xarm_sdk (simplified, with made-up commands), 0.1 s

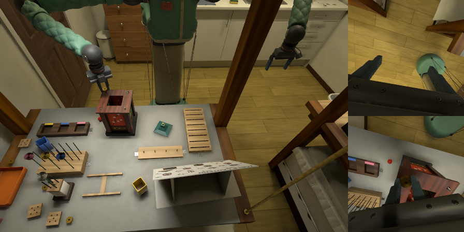R 540 -422 249, 0 0 -100, -41 91 0, 24. L 479 598 284, 0 0 -100, 0 -100 0, 110. Base. Camera 1317 -161 937, -62 10 -78, 12 99 3
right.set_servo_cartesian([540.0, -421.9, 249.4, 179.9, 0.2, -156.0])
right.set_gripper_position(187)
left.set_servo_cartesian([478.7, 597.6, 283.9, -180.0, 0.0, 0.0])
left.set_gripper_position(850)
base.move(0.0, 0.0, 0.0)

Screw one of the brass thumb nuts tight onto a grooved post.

right.set_servo_cartesian([539.8, -421.7, 243.8, 180.0, 0.2, -155.9])
right.set_gripper_position(81)
left.set_servo_cartesian([478.2, 597.8, 284.0, -179.9, 0.0, 0.0])
